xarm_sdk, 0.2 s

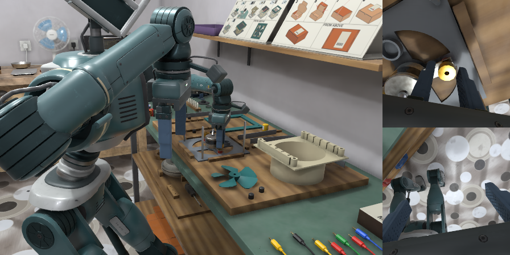R 299 -268 1099, 0 0 -100, 0 -100 0, 110. L 338 312 869, 0 0 -100, -12 -99 0, 32. Base. Camera 441 -858 1333, -17 93 -33, 98 18 1
right.set_servo_cartesian([299.4, -268.1, 1099.4, -180.0, 0.0, 0.0])
right.set_gripper_position(850)
left.set_servo_cartesian([337.8, 312.0, 868.9, 179.9, -0.1, -6.7])
left.set_gripper_position(250)
base.move(0.0, 0.0, 0.0)

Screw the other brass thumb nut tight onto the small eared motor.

left.set_servo_cartesian([337.8, 312.0, 868.8, 179.9, -0.1, 21.8])
base.move(0.1, -0.1, 0.0)
